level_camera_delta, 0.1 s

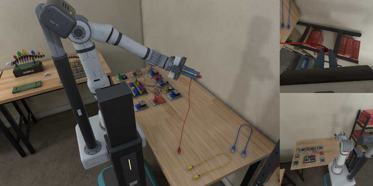R 233 474 751, 87 26 -43, 33 -94 11, 11. Base. Camera 910, -4 60 80, 100 7 0

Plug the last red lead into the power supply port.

R503466510507499490489 B500500500
